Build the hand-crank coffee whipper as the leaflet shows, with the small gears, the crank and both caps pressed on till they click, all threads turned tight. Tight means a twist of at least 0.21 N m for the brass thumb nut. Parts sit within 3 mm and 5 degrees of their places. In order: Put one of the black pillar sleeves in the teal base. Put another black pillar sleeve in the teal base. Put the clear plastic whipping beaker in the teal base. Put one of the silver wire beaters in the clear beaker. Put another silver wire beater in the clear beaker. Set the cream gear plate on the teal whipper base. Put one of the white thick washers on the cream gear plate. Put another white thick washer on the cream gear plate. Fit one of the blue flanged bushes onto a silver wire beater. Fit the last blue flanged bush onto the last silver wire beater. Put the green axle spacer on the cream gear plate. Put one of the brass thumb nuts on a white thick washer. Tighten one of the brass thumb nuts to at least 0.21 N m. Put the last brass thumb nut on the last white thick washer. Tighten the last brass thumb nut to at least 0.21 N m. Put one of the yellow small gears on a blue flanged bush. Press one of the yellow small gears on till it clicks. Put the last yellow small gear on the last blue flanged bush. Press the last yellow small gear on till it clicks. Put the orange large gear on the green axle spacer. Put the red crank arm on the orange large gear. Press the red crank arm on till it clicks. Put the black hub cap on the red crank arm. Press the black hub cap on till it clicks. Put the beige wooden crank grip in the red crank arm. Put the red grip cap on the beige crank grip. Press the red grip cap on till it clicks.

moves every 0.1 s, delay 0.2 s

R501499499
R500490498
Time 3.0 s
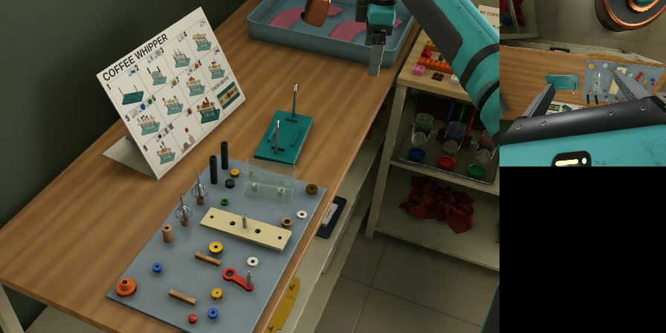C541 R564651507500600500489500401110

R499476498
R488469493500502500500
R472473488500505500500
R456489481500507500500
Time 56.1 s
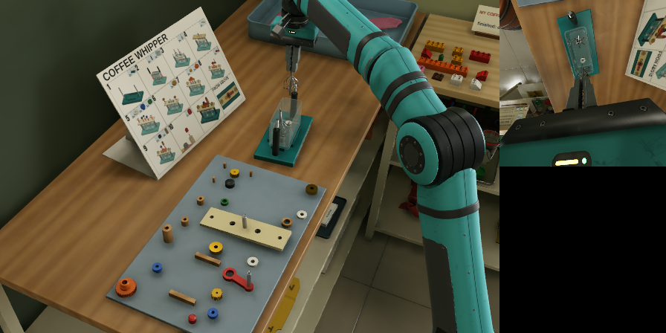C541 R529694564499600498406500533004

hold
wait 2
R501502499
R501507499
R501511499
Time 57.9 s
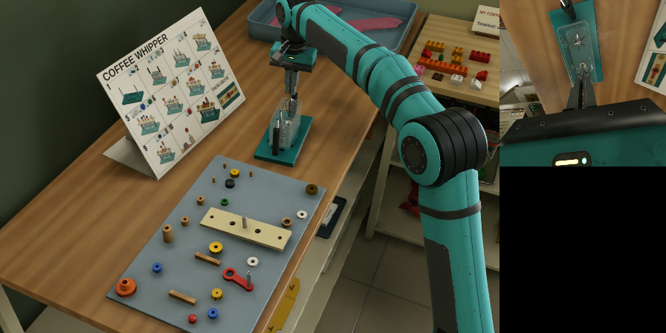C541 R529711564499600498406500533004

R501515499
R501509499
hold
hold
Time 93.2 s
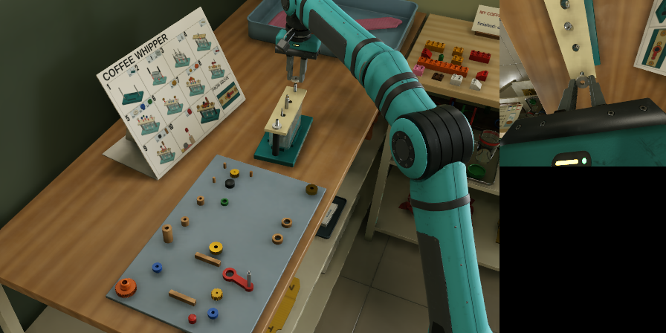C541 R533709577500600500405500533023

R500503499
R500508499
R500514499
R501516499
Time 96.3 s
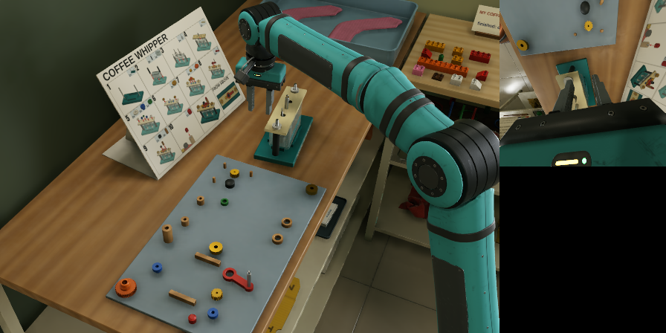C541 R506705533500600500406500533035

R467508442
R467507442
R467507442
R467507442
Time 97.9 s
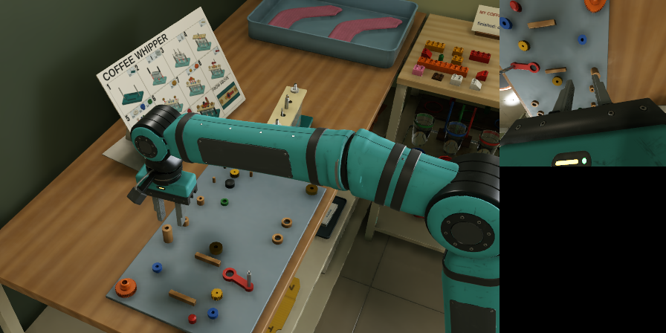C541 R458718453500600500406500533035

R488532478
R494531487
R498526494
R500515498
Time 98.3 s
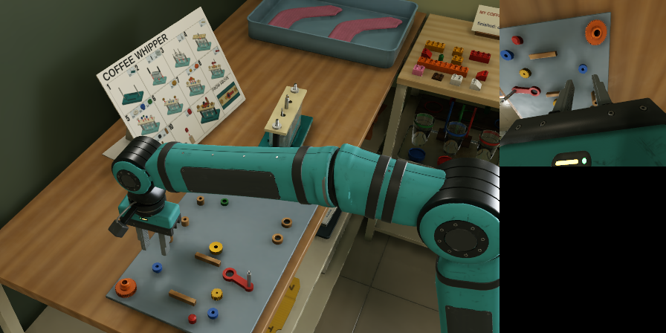C541 R452727442500600500405500533035

hold
hold
hold
R501508499
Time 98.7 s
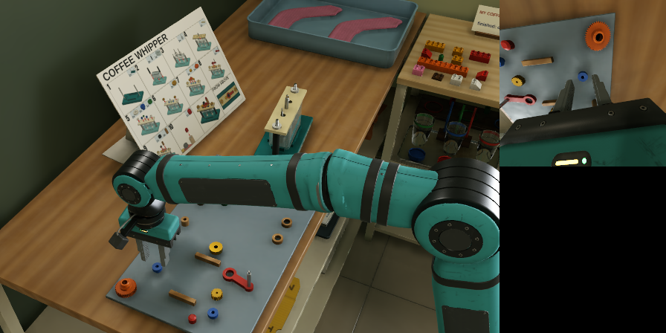C541 R451733441500600500405500533035

R501516499
R501520500
R500516500
R501510499
hold
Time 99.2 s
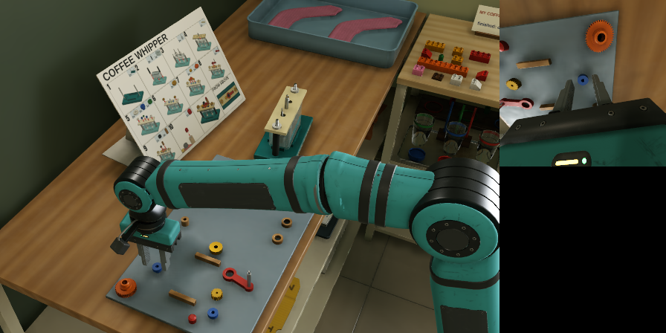C541 R451737441500600500405500533035

R501500499
hold
hold
hold
R501499499500500500466
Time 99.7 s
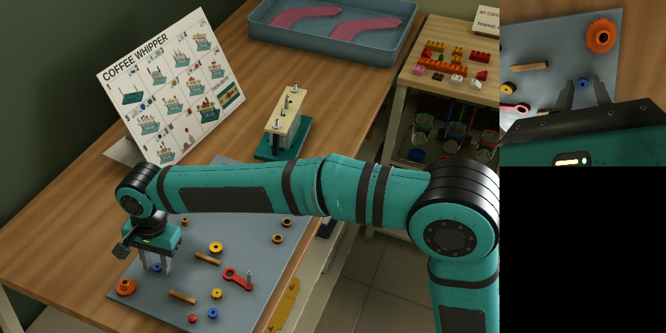C541 R451740441500600500405500533035

hold
hold
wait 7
R501484500
R503469503
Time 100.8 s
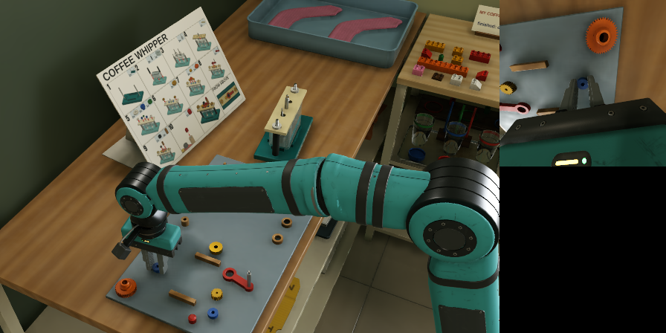C541 R451740441500600500405500533020

R509455513
R517453525
R526461539
R531471547
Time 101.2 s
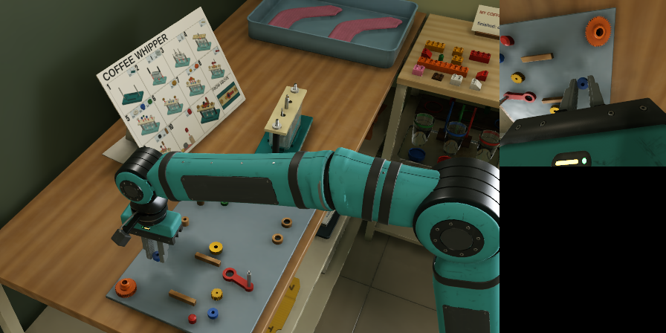C541 R453730444500600500405500533020

R535480552
R536482554
R536482554
R536482554
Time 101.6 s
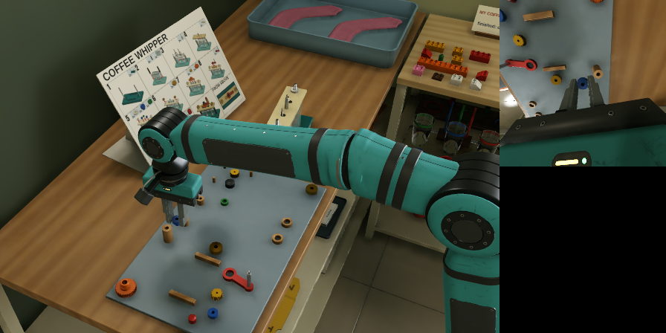C541 R463720460500600499405500533020

R536482553
R536482553
R536482553
R536482553
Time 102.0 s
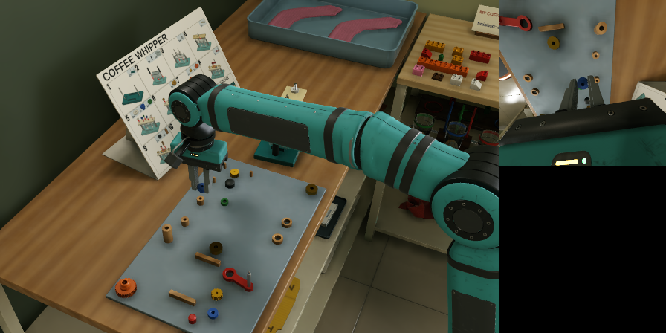C541 R476714479500600499405500533020

R536482554
R535482554
R535483554
R535483553
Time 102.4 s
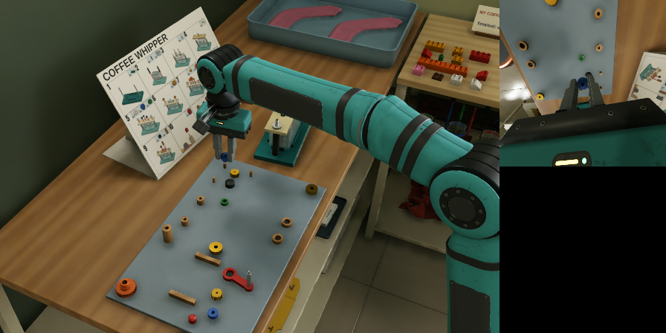C541 R488708498500600499405500533020

R536482553
R536482553
R536483553
R536483553
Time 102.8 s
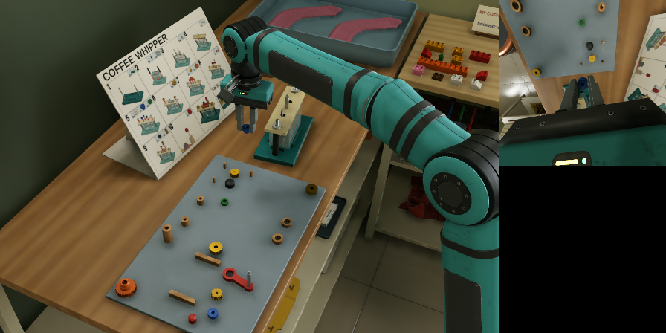C541 R501702517500600499405500533020

R536483553
R534484551
R530491544
R524500535
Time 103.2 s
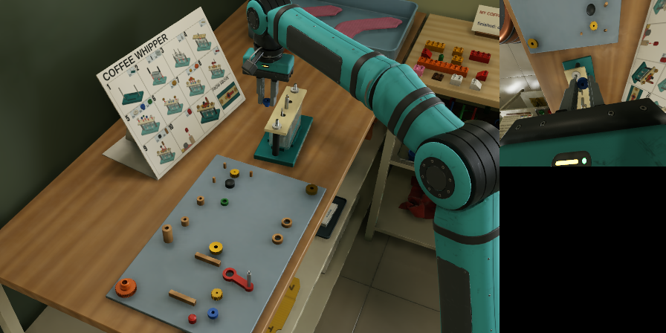C541 R513697536500600500405500533020

R517513523
R511521515
R506524507
R503521503
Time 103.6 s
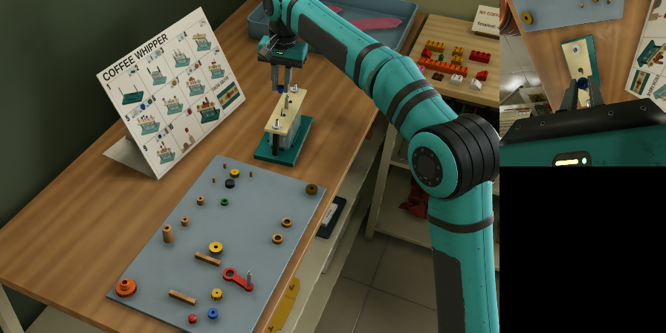C541 R521698548500600499405500533020

R502513500
hold
hold
hold
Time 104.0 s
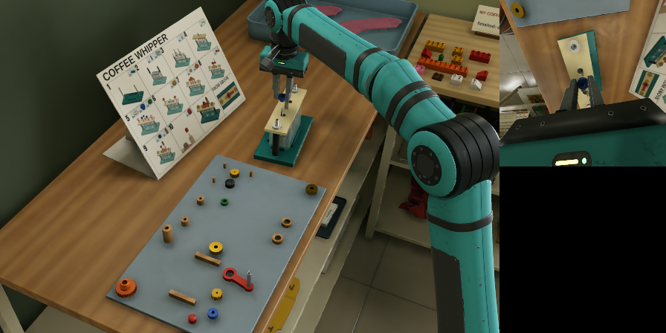C541 R522705550500600500405500533020

R501502499
R501506499
R501510499
R501511499
R501512499
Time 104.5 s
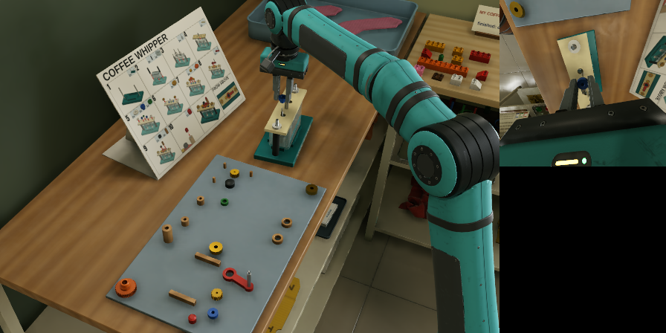C541 R522707550500600500405500533020

R501511498
R501511498
R501509498
R501506499
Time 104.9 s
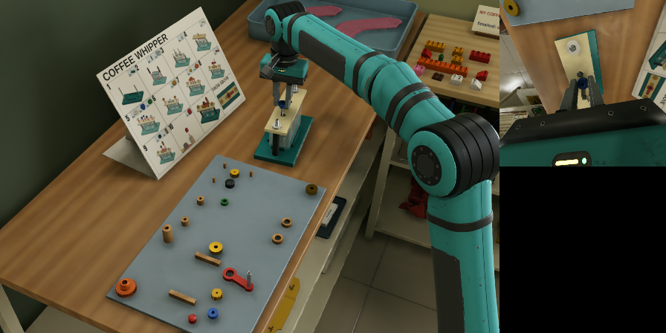C541 R522711550500600500405500533020

hold
hold
hold
R502499496
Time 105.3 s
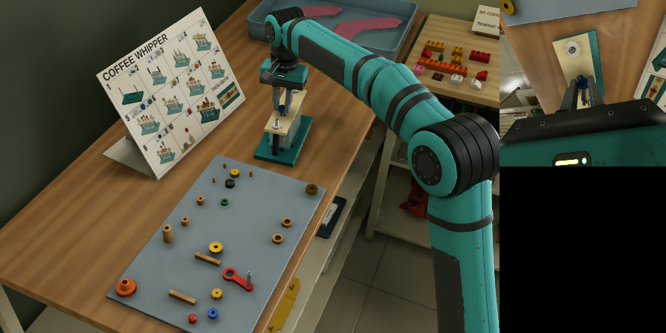C541 R522714550500600500405500533020

R503500494
hold
hold
R501501499
R501504499
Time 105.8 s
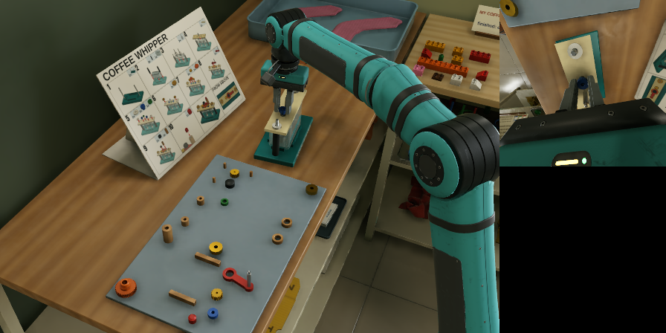C541 R523715548500600500405500533020

R501506499
R501506499
hold
R501502499
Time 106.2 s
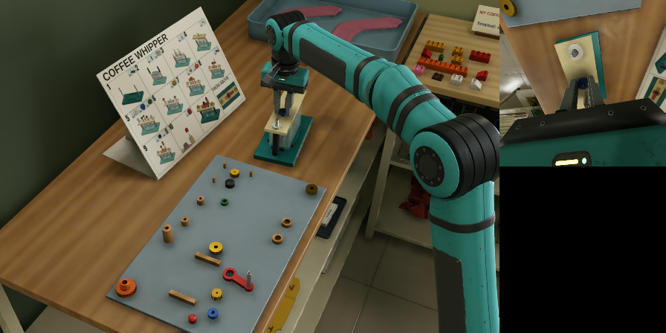C541 R523716548500600500405500533020

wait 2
R501502499500507500500
R501502499500514500500
R501502499500520500500
R501500499500522500500
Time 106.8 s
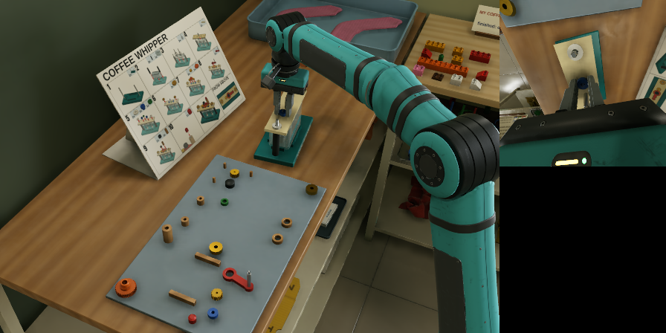C541 R523717548500600500406500534020

R501498498500523500500
R501498499500524500500
R501498499500524500500
R501498499500524500500
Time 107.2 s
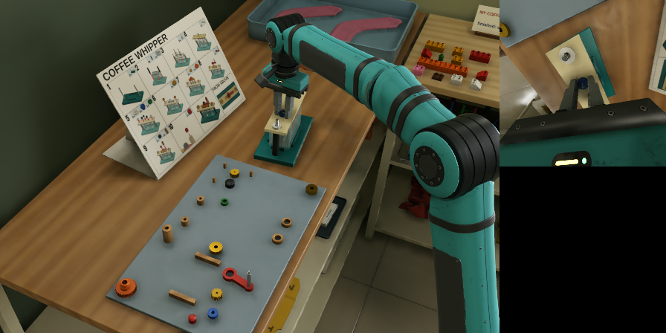C541 R523718548500600500418500557020

R500498499500523500500
R500498499500523500500
R500498499500521500500
R501499499500517500500
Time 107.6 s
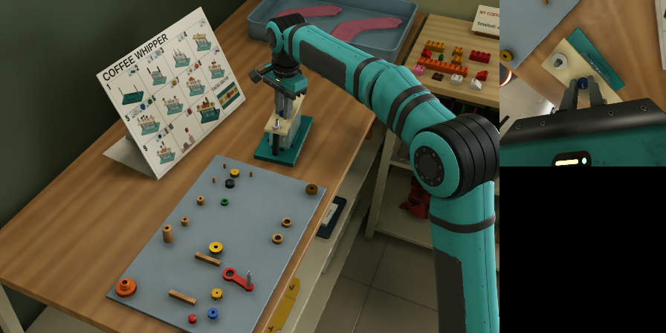C541 R523717548500600500438500578020

R501499499500511500500
hold
hold
hold
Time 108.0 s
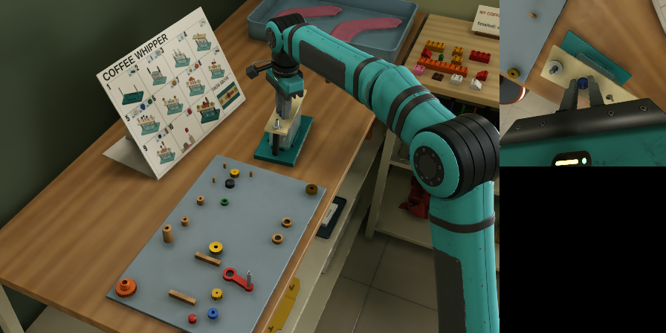C541 R523718548500600500457500590020

R501498499501500500511
hold
hold
hold
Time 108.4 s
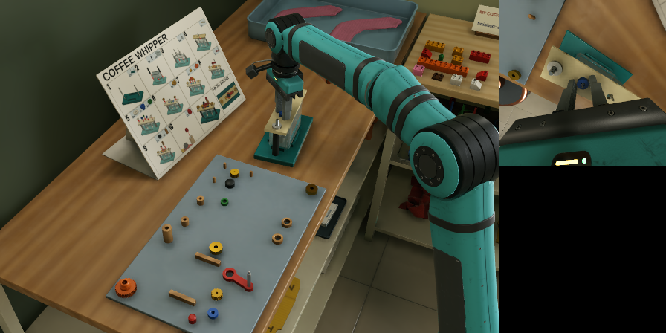C541 R523718548500600500458500591030

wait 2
R500483498
R499469494500499500500
R495460480500497500500
R491465464500494500500
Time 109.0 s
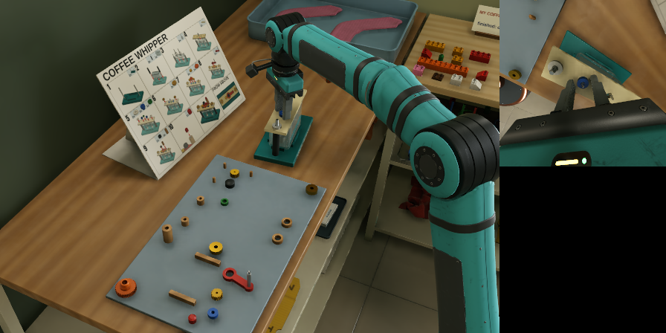C541 R523715548500600500458500591031

R486480449500491500500
R484494440500490500500
R483503435499489501500
R482506434499489501500
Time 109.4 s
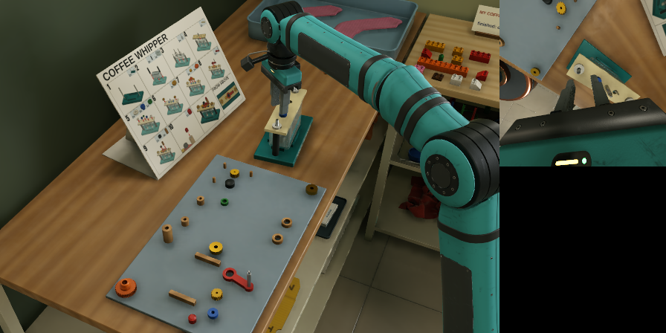C541 R519705536500600501451500587031

R482506434500489501500
R482507434500489500500
R482506434500489500500
R482506434499489500500
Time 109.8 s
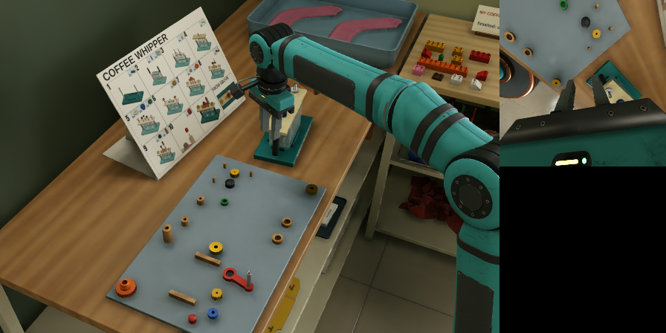C541 R512708513500600501440499580031

R482506434500489500500
R482506434500489500500
R482507433500489500500
R482507434499489501500
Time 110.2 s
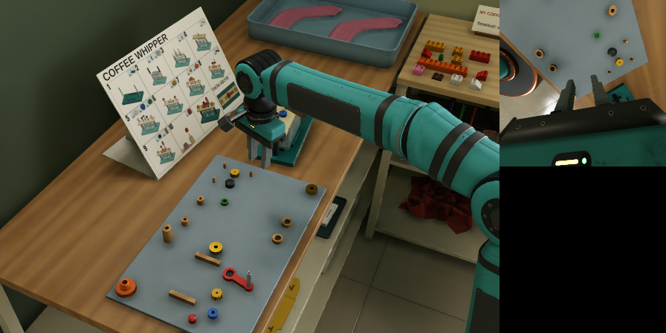C541 R505710490500600501430500571031

R482507434499489501500
R481506434499489501500
R481506434499489500500
R481506434499489500500
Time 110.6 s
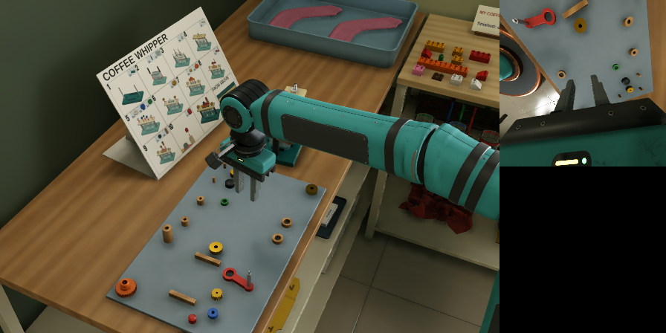C541 R499713467500600501421500561031

R482507434500489500500
R482506434500489501500
R482507434500489501500
R482507435499489501500
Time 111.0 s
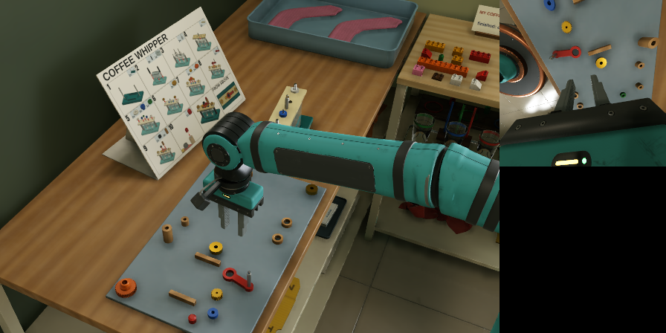C541 R492716445500600501413500550031

R483510439499489500500
R484514446499489500500
R488523459
R492530471
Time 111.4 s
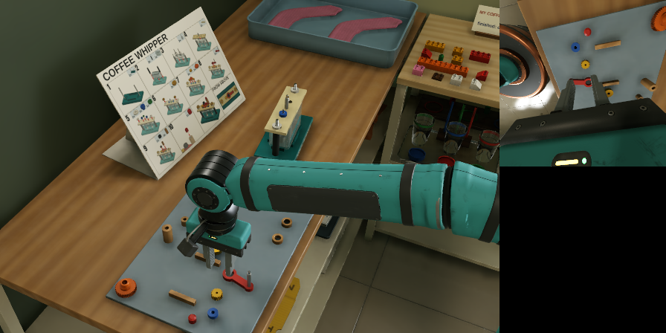C541 R485719423500600501407500538031

R496531484
R498527493
R499516498
hold
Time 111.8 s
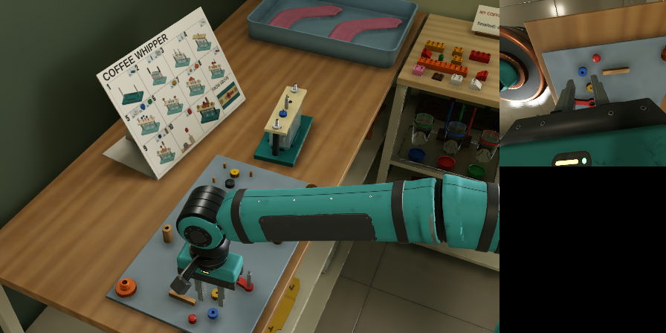C541 R482729413500600500406500533031

hold
hold
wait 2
R501499500
R501499501
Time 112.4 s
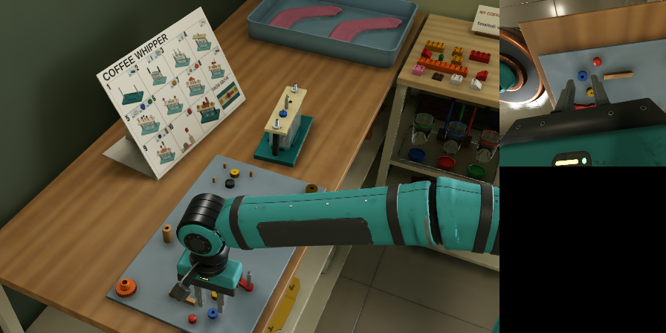C541 R482733413500600500406500533031

hold
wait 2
R500508499500499500503
R500516499
R501521499
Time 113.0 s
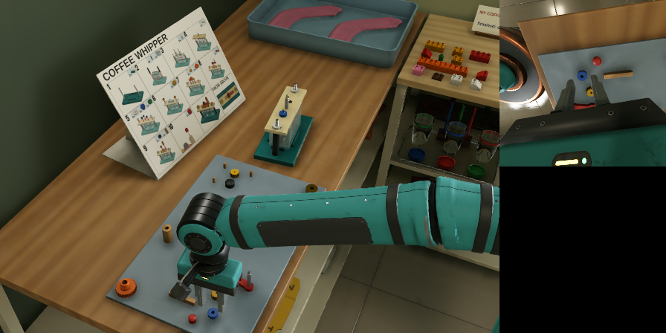C541 R482733413500600500406500533031

R501517500
R501510500
R501504500
hold
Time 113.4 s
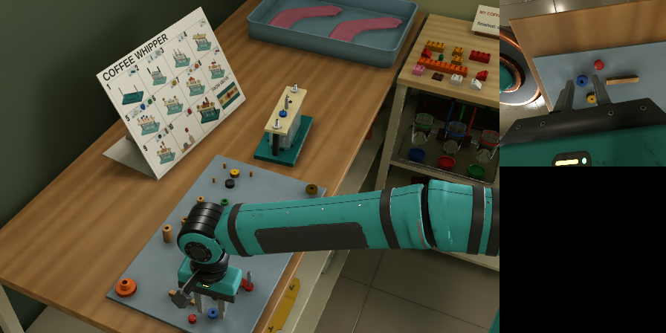C541 R482739413500600500405500533034

hold
hold
R501499499500500500467
hold
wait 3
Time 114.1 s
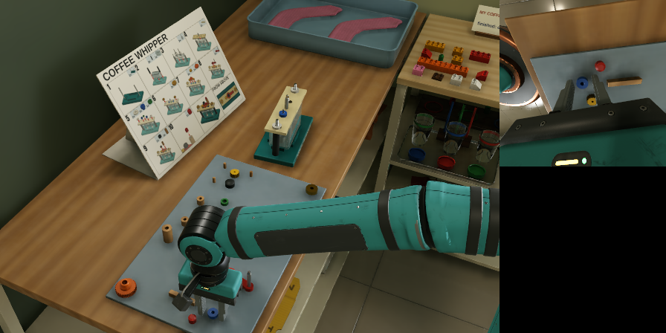C541 R482740413500600500405500533034

hold
hold
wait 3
R501484501
R502468505
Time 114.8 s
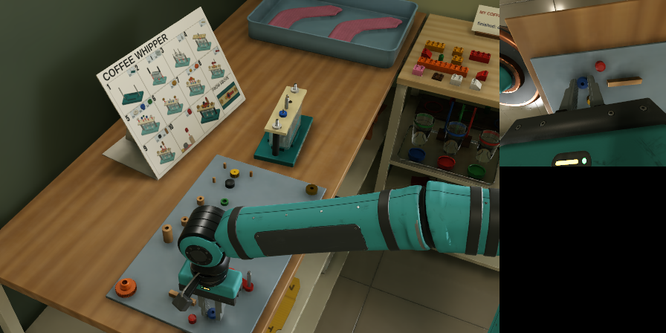C541 R482740413500600500405500533019

R505455517
R510454531
R514463547
R517474557
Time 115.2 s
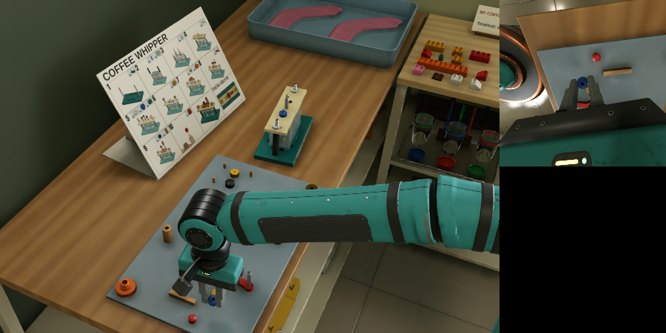C541 R483730416500600500405500532019

R519483563
R519485564
R520486564
R520485564
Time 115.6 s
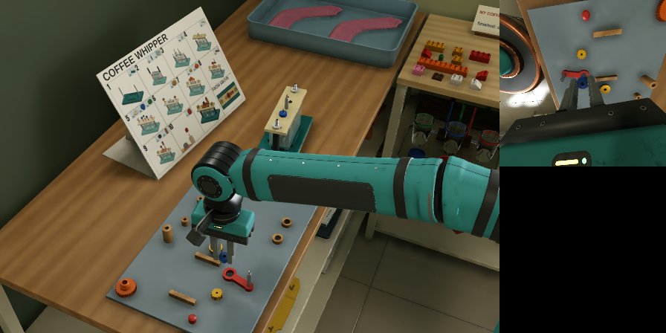C541 R489721436500600499405500532019

R520486564
R520485565
R519486564
R519485564
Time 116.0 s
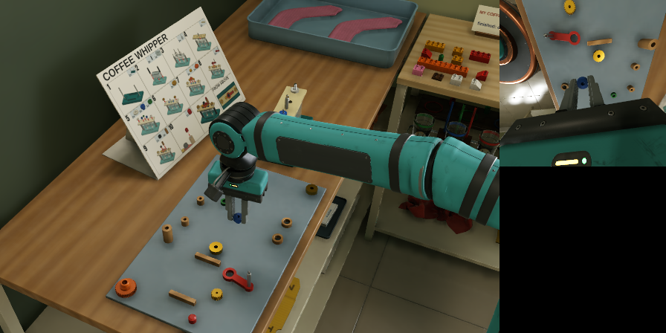C541 R495716458500600499405500533019

R519486564
R520486564
R520486564
R520485564
